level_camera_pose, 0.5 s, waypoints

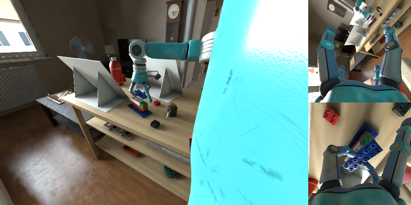R -71 239 489, -3 100 1, -82 -2 -57, 27, tips 0 -20 110, 96 0 109, 0 20 110, -98 0 107. L -454 -68 -184, 37 26 89, 87 26 -43, 126, tips 0 73 123, 73 0 123, 0 -73 123, -73 0 123. Base. Head -60 30. Camera 339, 0 50 86, 100 0 0
R482560372497600501418498443027t500500500i500500500m500500500r500500500 L386483204537526589587526457126t500500500i500500500m500500500r500500500 B500500500 E500500

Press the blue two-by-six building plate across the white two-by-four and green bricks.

R480566373499600500426499432012t500515489i501500499m500477483 L387483204537526589587526457126
